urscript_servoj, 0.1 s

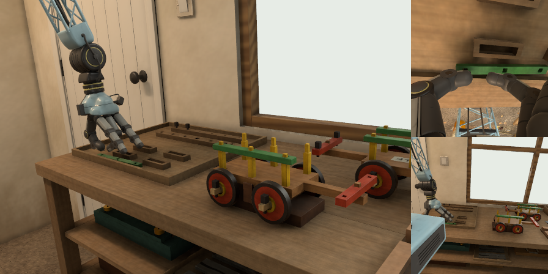R joints -36 46 -17 119 19 18 84, 578 181 860, 2 -10 -99, 21 -97 11, 22, tips 0 -24 158, 30 124 157, 0 22 160, -30 124 157. Torso joints 603. Camera 123 -890 1181, 60 76 -26, 77 -63 -6
servoj([-0.6312, 0.8104, -0.2884, 2.0741, 0.3354, 0.3200, 1.4689])
rq_move(218)
set_thumb([0.000, -0.024, 0.158])
set_index([0.030, 0.124, 0.157])
set_middle([0.000, 0.022, 0.160])
set_ring([-0.030, 0.124, 0.157])
set_torso([0.603])

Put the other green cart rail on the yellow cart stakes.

servoj([-0.6212, 0.8334, -0.2752, 2.0705, 0.3424, 0.2989, 1.4642])
set_thumb([0.000, -0.025, 0.158])
set_ring([-0.030, 0.124, 0.158])
